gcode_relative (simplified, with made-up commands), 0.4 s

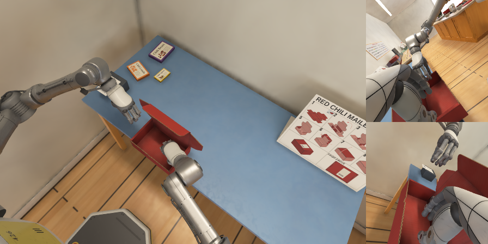R 580 -45 913, 7 14 -99, 38 91 15, 31, tips 15 27 134, 25 74 136, 6 75 135, -11 75 131. L 589 180 1007, -1 -18 -98, 5 98 -18, 35, tips 14 -23 134, 25 -75 136, 6 -75 135, -11 -76 132. Base. Camera 367 -247 1828, 38 25 -89, 60 -80 3

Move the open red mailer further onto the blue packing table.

T1 G91 G1 X0.4 Y-32.0 Z1.6 A-2.1 B1.4 C12.7 S28.6
T1 M100 (thumb) -0.5 2.3 0.0
T1 M100 (index) 0.0 0.2 -1.0
T1 M100 (middle) 0.0 -0.7 0.0
T2 G91 G1 X-3.2 Y-28.6 Z-80.9 A9.2 B-0.2 C2.3 S30.6
T2 M100 (thumb) -0.8 -1.0 -0.2
T2 M100 (index) 0.0 2.1 0.0
T2 M100 (middle) 0.2 2.1 0.0
T2 M100 (ring) 0.0 3.6 0.0
